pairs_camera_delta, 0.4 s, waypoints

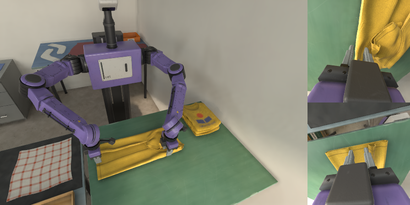R -287 282 818, -6 72 69, -36 -66 66, 32. L 73 256 853, -5 73 68, -36 -65 67, 32. Base. Camera 789, 4 -76 -64

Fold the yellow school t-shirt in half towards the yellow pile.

R: position x=+6 y=-43 z=-50 rotation rx=-3.8 ry=+0.8 rz=-1.2 | L: position x=+1 y=-52 z=-40 rotation rx=-2.8 ry=+0.6 rz=-0.9 | base forward=+0 left=+0 turn_left=+0.0
